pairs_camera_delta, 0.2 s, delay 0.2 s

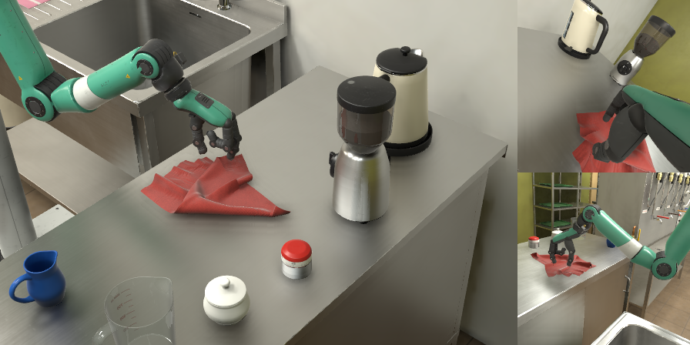R -98 -53 1818, 4 79 61, 92 20 -33, 33, tips 22 20 154, 22 93 155, 9 54 93. Camera 2027, -4 -79 -61

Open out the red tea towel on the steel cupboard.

position x=+7 y=-5 z=+0 rotation rx=+0.1 ry=+13.3 rz=+10.3 grip=-23 thumb thumb_x=+1 thumb_y=+19 thumb_z=-3 index index_x=+2 index_y=-22 index_z=-4 middle middle_x=+0 middle_y=+0 middle_z=-3
